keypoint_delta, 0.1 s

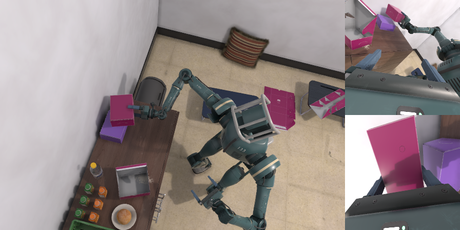R -124 1604 821, -99 5 13, 4 100 -4, 86. L 303 1510 329, -50 31 81, 74 -32 59, 110. Camera 2602, 8 89 45, 100 -9 0

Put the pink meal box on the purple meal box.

R487526440511499537506490540 L500500500500500499500500500
